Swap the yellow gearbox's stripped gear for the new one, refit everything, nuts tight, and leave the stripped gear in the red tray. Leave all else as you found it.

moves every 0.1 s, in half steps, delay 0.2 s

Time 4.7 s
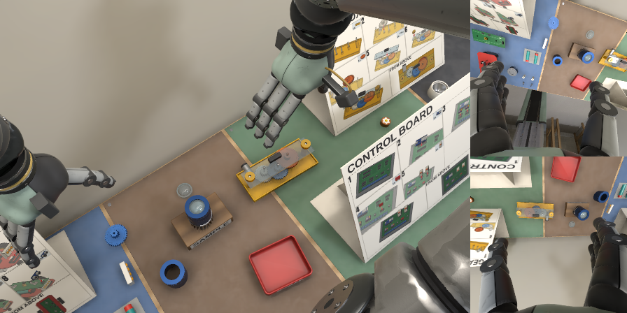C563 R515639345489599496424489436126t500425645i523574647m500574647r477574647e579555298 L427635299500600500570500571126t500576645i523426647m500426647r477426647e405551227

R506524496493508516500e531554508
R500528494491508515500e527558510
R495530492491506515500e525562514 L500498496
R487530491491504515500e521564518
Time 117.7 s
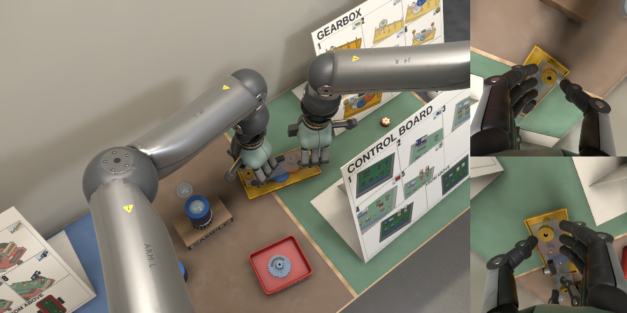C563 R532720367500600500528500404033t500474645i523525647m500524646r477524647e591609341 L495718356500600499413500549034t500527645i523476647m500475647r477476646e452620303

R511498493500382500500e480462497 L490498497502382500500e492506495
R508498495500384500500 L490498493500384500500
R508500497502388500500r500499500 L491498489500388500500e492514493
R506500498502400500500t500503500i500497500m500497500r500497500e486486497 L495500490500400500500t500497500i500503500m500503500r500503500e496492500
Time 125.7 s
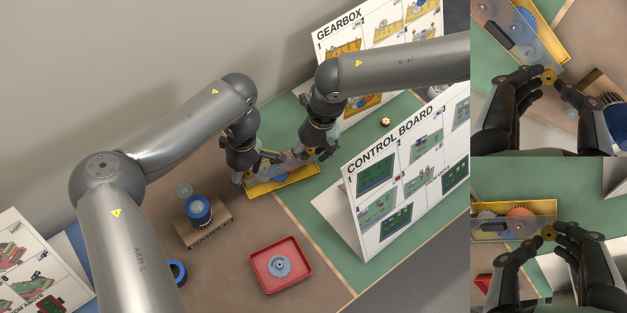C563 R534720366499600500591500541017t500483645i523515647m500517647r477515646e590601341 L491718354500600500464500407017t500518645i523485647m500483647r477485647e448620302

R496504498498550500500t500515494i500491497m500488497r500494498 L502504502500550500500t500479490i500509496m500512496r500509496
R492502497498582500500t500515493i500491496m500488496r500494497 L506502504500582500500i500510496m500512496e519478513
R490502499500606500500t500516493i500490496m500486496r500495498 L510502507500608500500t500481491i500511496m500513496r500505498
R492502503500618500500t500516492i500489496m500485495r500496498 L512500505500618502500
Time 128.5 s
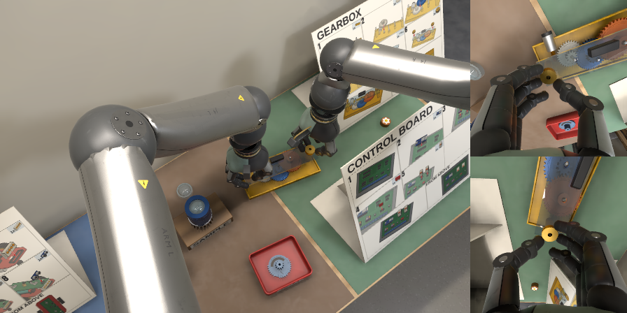C563 R536720371500600501428499569018t500484643i523517647m500520647r477507642e598627339 L494719351500600500600500501016t500516644i523483647m500482647r477494643e455601306

R488498499502382500500t500492501i500504500m500502500r500512503 L508498503500384502500t500508501i500495500m500496500r500488503
R488498493500382500500t500497501e476474504 L506498502500382500500t500503500i500499500r500493501
R490496493502382500500r500504501e478468504 L506498506500382500500i500502500r500496501e502526502
R491498489502380500500 L503500508500380500500t500499500
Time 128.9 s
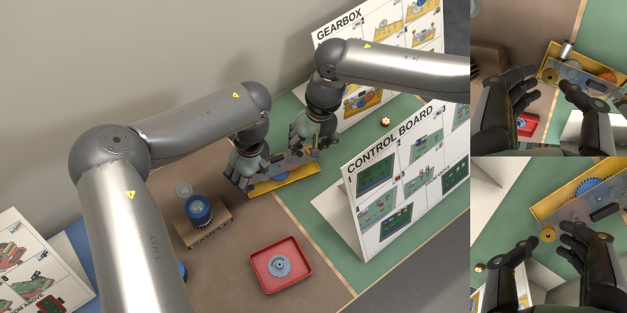C563 R534720371500600500400500507033t500475644i523525646m500525647r477519645e595622339 L495718352500600500576500565032t500525644i523474646m500475646r477481645e453609305

R493498487502382500500 L503498508500382500500i500501500
R497498488502382500500 L498500506500382500500
R499498488502382500500 L495498508500382500500
R501498488500380500500e482466501 L495498508500382500500e506524498
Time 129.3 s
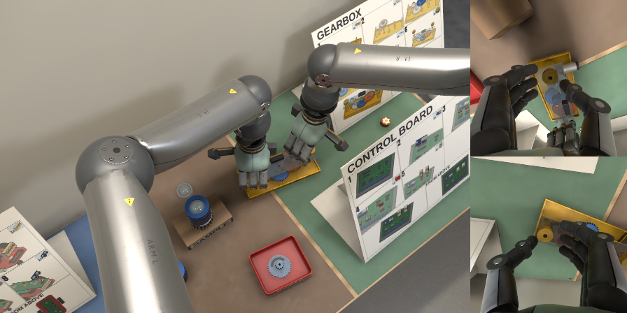C563 R531720370499600500441500419034t500474645i523525646m500525647r477524646e592616340 L496718354500600500485500599033t500526645i523475646m500475647r477476647e452616304

R503498486500384500500 L494498506500384500500e506512500
R505498488502384500500 L492498501500382500500e502506500
R507500488502382500500 L492498499500382500500e500512498
R509498491502382500500 L492498499500382500500e500508498
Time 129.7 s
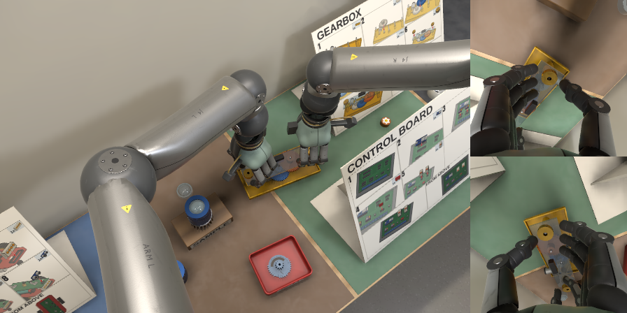C563 R531720368499600500526500403033t500474645i523525646m500525647r477524646e590608341 L495718356500600500414500551033t500526645i523475646m500475647r477476647e452620303

R509498493502384500500 L490500495500382500500e498508498
R508498495502384500500 L490498493500384500500
R508498497500384500500 L491498489500386500500
R506498498500400500500t500503500i500497500m500497499r500498500 L493498489500400500500t500497500i500503500m500504500r500502500e496506498
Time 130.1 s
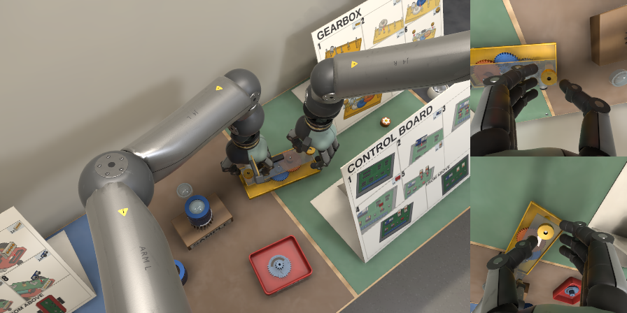C563 R533720366500600500591500459033t500474645i523525646m500525647r477524646e588601340 L493718356500600500406500465033t500526645i523475646m500475647r477476647e451622302

R504498500502420500500t500503499i500499500r500499500e500506500 L497500490500420500500t500495499i500502500m500503500e500478506
R502498500502448500500t500510497i500495499m500494498r500495499e512520503 L498498494500448500500t500499500i500501500m500501500e503474508
R504500498t500502500i500498500m500498500r500499500 L502498496500478500500t500498500i500501500m500501500
R502500498500496500500t500505499i500497500m500498500r500498500 Lt500492498i500504499m500505499r500505499
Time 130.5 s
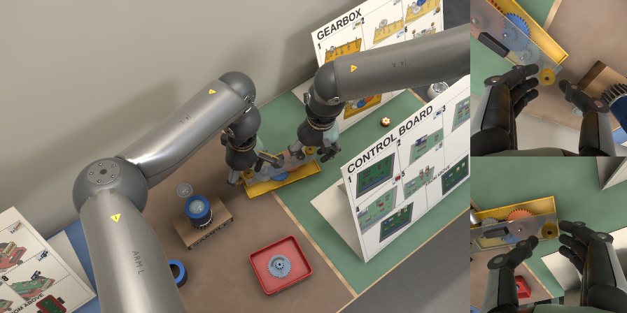C563 R534720366500600500596500527031t500475645i523524646m500524647r477523646e586596340 L491718355500600500450500414031t500525645i523476646m500476647r477477647e449622301

Rt500497502i500500501m500501501r500501501 Lt500500501i500501500m500501500r500501500
hold
Rt500497501
Lt500502500
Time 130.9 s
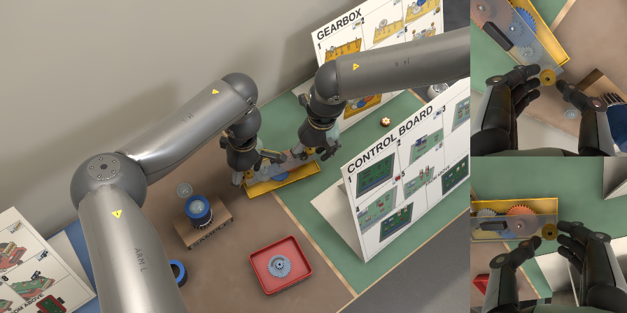C563 R534720367500600500591500542023t500480644i523521646m500521646r477521646e587598340 L491718355500600500464500407024t500521644i523479646m500479646r477480646e448621301

R502496500 L500496498t500501500r500499500
R502494504498500500500t500502500i500497500m500498500r500498500e504510502 L500496500498500500500t500498500i500501500m500502500r500502500
R500496504t500506500i500494500m500495500r500494500e504518502 L500498500t500495500i500504500m500505500r500505500
R500502500t500509500m500492500r500491500e502518502 Li500508500m500509500r500509500
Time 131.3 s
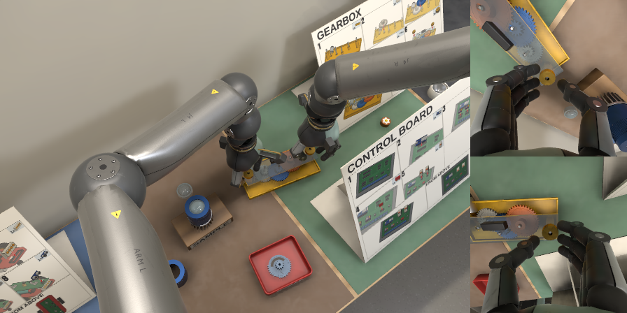C563 R534720367500600500591500541027t500477645i523522647m500521647r477522647e587598340 L491718354500600500464500407026t500523645i523479646m500479647r477479647e448621301

Rt500505500i500494500m500495500r500494500 L500500498t500495500i500510500m500505500r500505500
Rt500505500i500494500m500501500r500494500 Lt500495500i500504500m500499500r500505500
R500500496t500503499i500498499m500497499r500498499 L500502496t500499500i500504500r500504500
R500502498500504500500t500511495i500495497m500492497r500495497 L500502496500504500500t500493497i500502499m500506498r500504499
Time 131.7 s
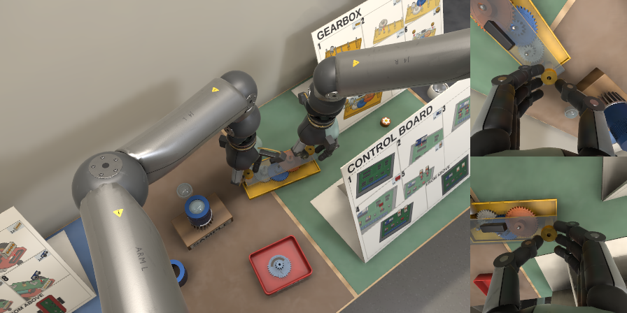C563 R534720367500600499591500541018t500483645i523516647m500518647r477515647e588600340 L491718355500600499464499407017t500518645i523486647m500483647r477486647e449621302

R498504498500524500500t500515493i500493496m500489496r500494497 L500504500500524500500t500487494i500506497m500512496r500506497
R496502498500552500500t500514494m500490497 L502504504502552500500t500491496i500504498m500508498r500502498
R494502500500582500500t500514494i500492497m500489497r500496499 L506502504502582500500t500491496i500506498m500508498r500502499
R492500501500606500500t500515493i500490497m500488496r500496499 L508500507500606500500t500489496i500507498m500508498r500502500e521474514
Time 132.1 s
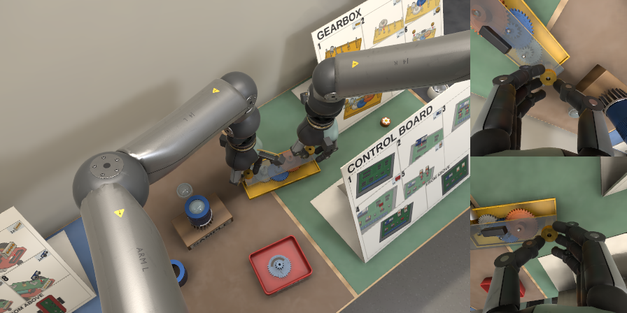C563 R534720367500600499594500534014t500485644i523515646m500517646r477510645e588601340 L491719355500600499457499410015t500516644i523486646m500483647r477490646e449621302

R492500503500616500500t500517492i500489496m500487495 L510500505500618500500t500487494i500508497m500509497r500503499e523472516
R494500506498618500500t500516492r500497499 L510500503500618500500t500485494i500509497m500510497r500504499e523472514
R495500508498618500500 L510500499500618500500t500484493i500511496m500510497r500504499e523470512
R497500510500618500500 L510500497500618500500t500484492m500511496r500503498
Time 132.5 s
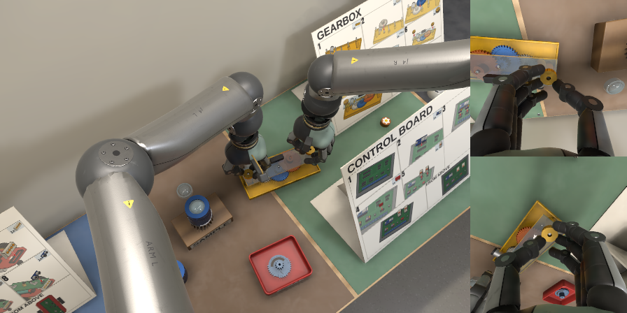C563 R532720367500600500588500453012t500487643i523515646m500517646r477505643e590608341 L492719357500600500404500473012t500515644i523486646m500485646r477493644e452616304

R501500510500618498500 L511500493500618500500t500484493i500512495r500502499
R503500510500618500500 L509500491500616500500
R505500508500618500500 L505500490500618500500
R509498509500618500500e500520498 L503500488500620500500e522466508
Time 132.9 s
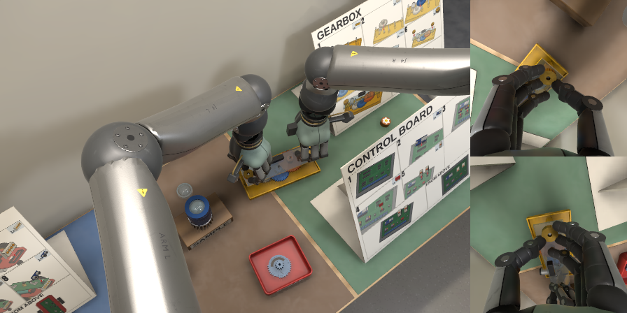C563 R531720369500600500529500404012t500487643i523515646m500517646r477504643e591615340 L495719357500600500413500548011t500514643i523486646m500485646r477496643e456609306

R512500507498616500500e502524496 L501500488502616500500e522460504
R512500505500614500500 L497498488502614500500e516476503
R512498503500612498500 L495498488500612500500e504490500
R512498501500612498500 L493500487500612500500e502492500
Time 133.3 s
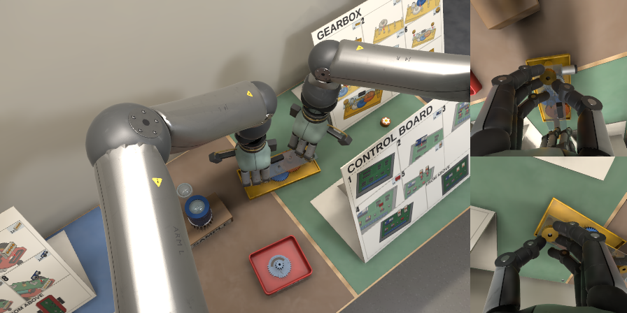C563 R532721372499600499436499424012t500487643i523515646m500517646r477504643e592621339 L496719355500600500493500600011t500513643i523485646m500485646r477497643e460601308

R512498499500612500500 L491500489502610500500e502488500
R512498497500614500500t500514494i500487496m500486496 L489500491502612500500e502490500
R512498495498612498500 L489498491500612500500e504492500
R510498495498612498500m500487496e502504500 L488498493500612500500t500486493e502490502
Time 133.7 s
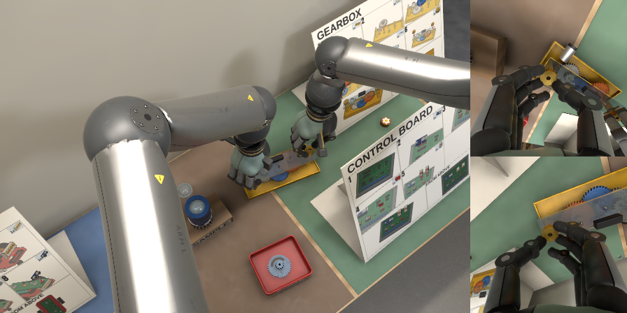C563 R534721372499600500400499498012t500488643i523516646m500517646r477504643e595626339 L496719353500600500570500571011t500514644i523486646m500485646r477497643e461598308

R508498495500598500500t500506498i500494498m500494498e504486504 L490500497500598498500t500493497i500506498m500505499e494504496
R504498494500576500500t500500499i500500499m500501500e500476506 L492498499500576498500t500501500i500500501m500499500e484520495
R500498494500548500500t500500499i500501500m500502500r500501500e494476506 L496498500500548500500i500499500r500499500e482524495
R500496496t500500499i500501500 L500496500m500499500
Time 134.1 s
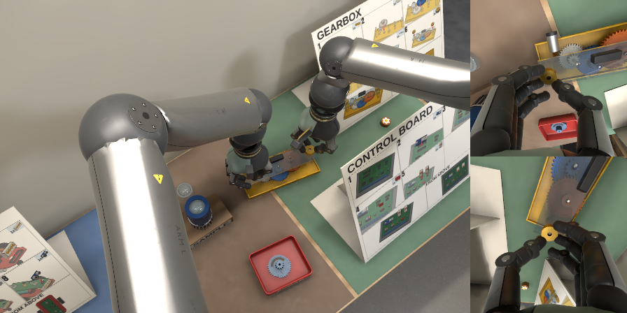C563 R536721371499600499427500568011t500487644i523516647m500516647r477504643e598627338 L494719352500600500600500503011t500514644i523486646m500485646r477497643e460596307

R498494500500488500500t500500499i500501500m500501499r500502500e488478505 L502494498500490500500t500500499i500499499m500499500r500498500e488522499
R496494502500462500500t500499500i500502500m500502500r500503501 L506494498500462500500t500501499i500499499m500498499r500497500
R494494502502434500500t500495500i500505500m500506500r500507501 L506496498500432500500t500505500i500495500m500495500r500493501
R490496501502408500500t500489501i500508500m500508500r500515502 L508496501502408500500t500511501i500490500m500491500r500484503
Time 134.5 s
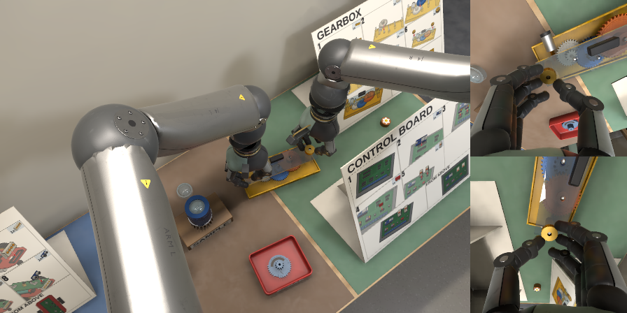C563 R536720371500600499431500573016t500485643i523518647m500518646r477505643e597623340 L494719352500600499600500496015t500516644i523483646m500483647r477495643e457600306

R488496501500394500500t500487501i500506500m500506500r500515502e472472500 L508498501500394500500t500512501i500490500r500484503
R488498499500388500500t500491501i500503500m500502500r500513502e468468502 L506500502500388500500t500507501i500495500m500496500r500487502
R488498497502386500500t500496501 L506500504500388502500i500500501r500493501
R490498493502388500500r500504501 L506498504500390502500m500501500r500496501e504526498
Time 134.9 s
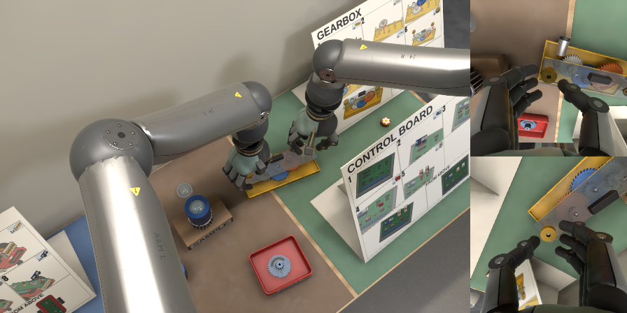C563 R534720372500600499401500512032t500476644i523524647m500525646r477519645e594618340 L495718352500600500579500562032t500525644i523475646m500475647r477481645e454606305

R495498492500390500500 L506498506500388500500
R495498490500388500500 L504498506500386500500
R495498488502388502500 L500500506500388502500
R497498488502390502500 L497500508500390502500e504524496
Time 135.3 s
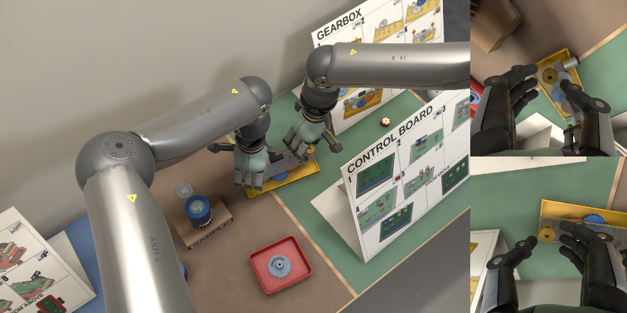C563 R532720371500600499426500433034t500473645i523525647m500525646r477524646e590612340 L496718354500600500506500600033t500527645i523475647m500475646r477476646e453612305

R499498488502390500500 L498498506500390500500e506522500
R501498488500388500500e486488501 L494496506500390500500
R505498488500388500500e496496500 L492498503500388500500
R507500488500388500500e500496500 L492500503500388502500e504510498
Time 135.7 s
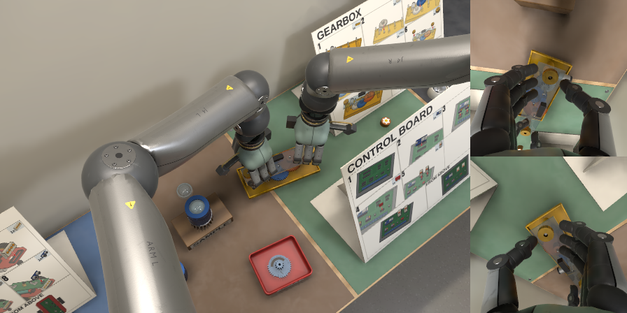C563 R531720369500600500500500400034t500473645i523525647m500525646r477524646e587605340 L495718356500600499430500571033t500527645i523476647m500476646r477476646e453618304

R507498490502390502500e502498500 L492500499500390502500e504496502
R509498493502388502500e506500500 L492496499500388500500e498500500
R510498495502388500500e506502500 L492496495500386500500e494504496
R510498497502390500500e504502500 L492498493500388500500e496500498
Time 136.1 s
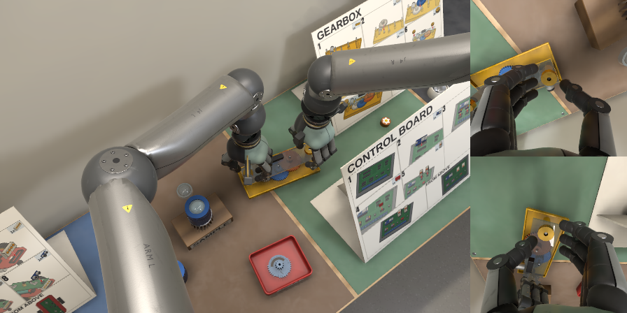C563 R532720367500600500575500434034t500473645i523525647m500525646r477524646e588604340 L493719357500600500400500495033t500527645i523476647m500476646r477476646e452620303

R508498497500388500500e500498500 L491498491500388500500e494500498
R508498499500388500500e498498500 L493500489500388500500i500501500e494500498
R506498500502402500500t500503500i500497500m500497500r500498500e502508500 L495500490500404500500t500497500i500503500m500503500r500502500e496506498
R504498500502426500500t500506499i500497500 L499498492500426500500t500495499i500504499e500500500
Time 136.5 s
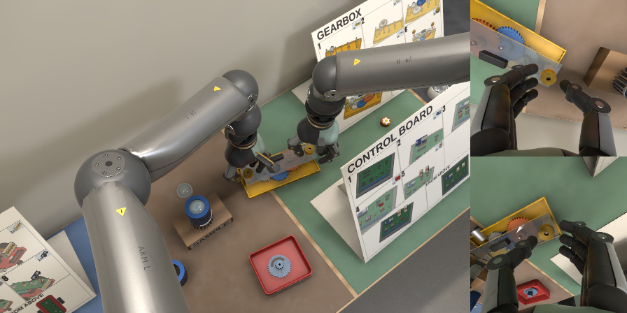C563 R534720367500600499599500512034t500473645i523525647m500525646r477524646e589603341 L491718356500600500438500422033t500527645i523476647m500476646r477476646e450620302

R502500498500454500500t500502500i500498500m500499500r500499500e496504500 L501498492500454500500t500499500i500502500m500501500r500501500e504492504
Rt500503499i500498499m500499500r500499500 L500498496500482500500t500497500i500502500m500501500r500501500
R502498498500496500500t500509497i500494498m500495499r500495499 Lt500491498i500505499m500505499r500505499
R500498498t500500501i500499500m500499500r500499500 Lt500499500i500499500m500501500r500501500
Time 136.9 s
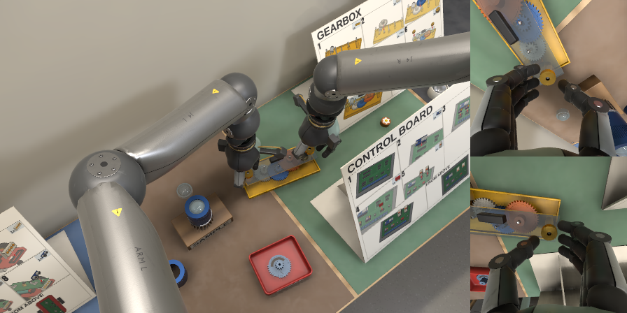C563 R535720367500600500583500556028t500477645i523522647m500522646r477522646e590603341 L491718355500600500480500402028t500524644i523479647m500478646r477478646e449620302

Rt500499501 Li500499500
R500498498
R498496500t500499501 L500496498500500502500t500502501i500500501
Rt500504500i500497500m500497500r500497500 Lt500497500i500504500m500503500r500503500
